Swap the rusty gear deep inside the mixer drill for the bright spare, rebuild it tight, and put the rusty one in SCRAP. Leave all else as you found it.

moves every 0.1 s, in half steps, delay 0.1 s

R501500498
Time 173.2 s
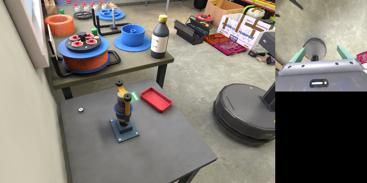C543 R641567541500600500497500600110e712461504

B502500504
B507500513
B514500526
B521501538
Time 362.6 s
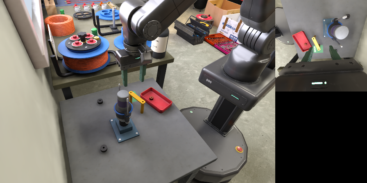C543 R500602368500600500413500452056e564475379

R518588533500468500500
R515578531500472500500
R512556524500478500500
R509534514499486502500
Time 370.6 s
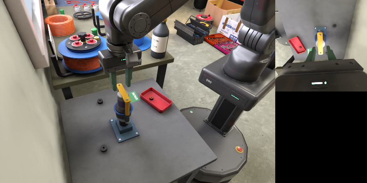C543 R489590352500600500413500451036e562478373

R454538556500452500500
R459562549499458502500
R464576543500462500500
R465582541502464501500
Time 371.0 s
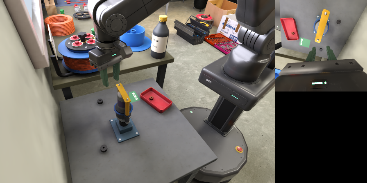C543 R479597363500600499435500424036e553484377

R465584541500464503500
R466584542500464503500
R466584542502464501500
R466582539500464500500
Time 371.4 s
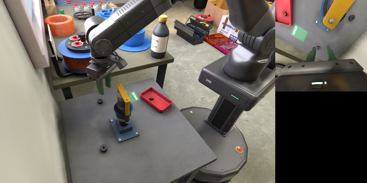C543 R471616372500600500458500409036e541496378

R467576538500468500500
R472568534499472502500
R482548524500478503500
R489528514502486501500
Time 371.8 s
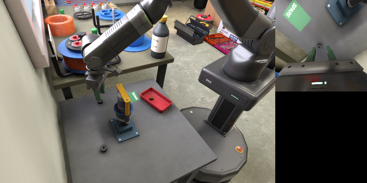C543 R464633380501600500481500402036e530509381

R495510506
R500502503
R503498500499500502500
hold
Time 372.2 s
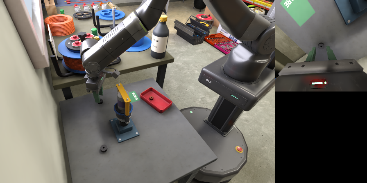C543 R462637382500600500488500401036e528513382

hold
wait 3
R504496498
hold
R501498498
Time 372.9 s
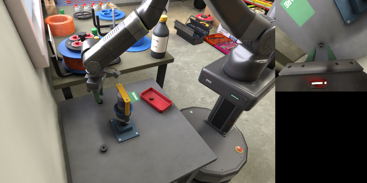C543 R462637382500600500488500401036e528512382

hold
hold
R502504501
R502512501
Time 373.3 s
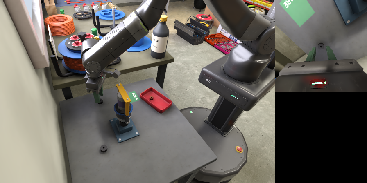C543 R462637382500600500488500401036e528513382

R502520501
R503524500
R503522500
R503514500
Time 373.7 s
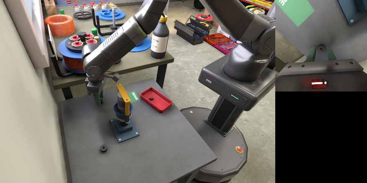C543 R462642382500600500488500401036e526515382

R503504500
R503500500
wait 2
R500498500500500500464
hold
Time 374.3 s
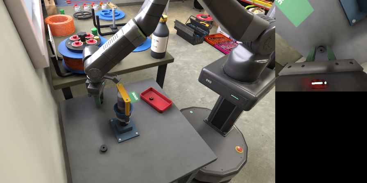C543 R462644382500600500488500401036e525517381

R503498500
hold
hold
hold
